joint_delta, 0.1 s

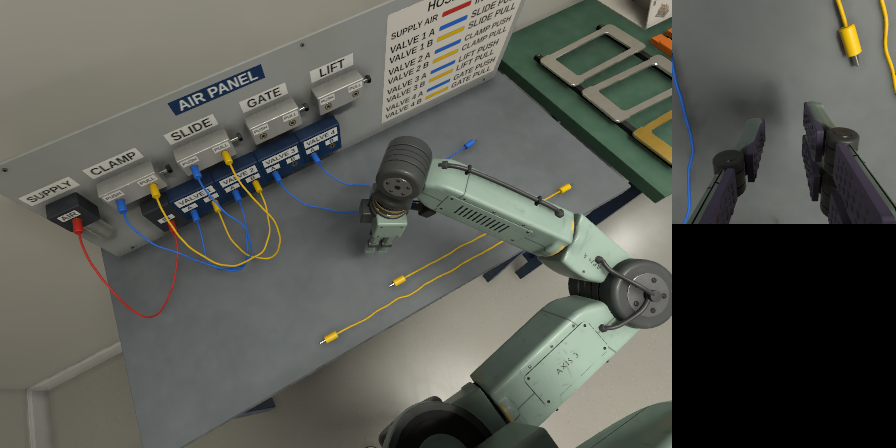R joints 87 97 -65 123 114 -98 -23, 572 -124 107, 6 13 -99, -90 44 0, 28. Torso joints 599. Base. Camera 338 38 753, 42 -15 -89, -48 -88 -8

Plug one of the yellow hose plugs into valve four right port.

R598478500543532485279500 B500500500
